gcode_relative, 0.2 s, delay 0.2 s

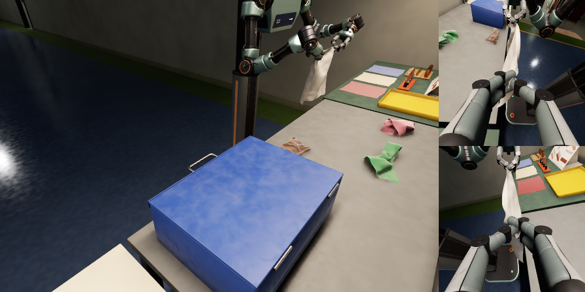R 371 -77 1147, -10 86 -50, 98 -1 -20, 0, tips 0 3 141, 12 0 146, -12 4 148. L 371 175 1147, -10 -86 -50, -98 0 20, 0, tips 0 0 143, 12 -1 147, -12 -1 147. Base. Camera 896 -1427 1458, -56 63 -54, 75 66 0

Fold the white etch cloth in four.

T1 G91 G1 X-23.0 Y0.0 Z-21.9 A-0.3 B3.7 C0.4 S0.0
T2 G91 G1 X-23.8 Y0.2 Z-21.7 A0.6 B4.0 C-0.4 S0.0
